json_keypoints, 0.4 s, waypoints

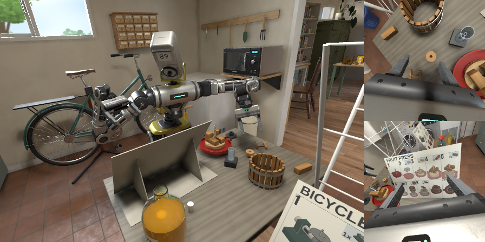R 304 -337 294, 85 34 -41, 35 -93 -3, 110. L 472 226 149, 40 -1 -91, -68 -67 -30, 74. Base. Camera 1083 -423 570, -84 37 -39, 43 90 -6
{"right": {"points": [202.6, -376.9, 343.3, 281.3, -275.9, 296.3, 327.4, -397.4, 292.0]}, "left": {"points": [423.2, 226.3, 258.7, 439.5, 193.8, 135.0, 503.8, 257.2, 162.8]}, "base": [0.0, 0.0, 0.000]}

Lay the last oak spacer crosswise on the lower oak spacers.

{"right": {"points": [202.7, -377.1, 343.6, 281.5, -276.1, 296.6, 327.5, -397.6, 292.3]}, "left": {"points": [504.4, 272.9, 241.2, 534.0, 227.7, 121.4, 576.6, 323.8, 143.8]}}
